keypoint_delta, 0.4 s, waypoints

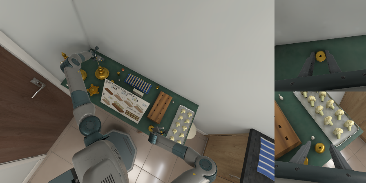R 322 1154 32, 47 87 15, 31 0 -95, 68. L -288 1209 809, 23 86 45, 89 0 -45, 37. Base. Camera 1227, 8 94 34, 100 -9 0

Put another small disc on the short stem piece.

R500500500 L503347485491500504508500495 B500500500
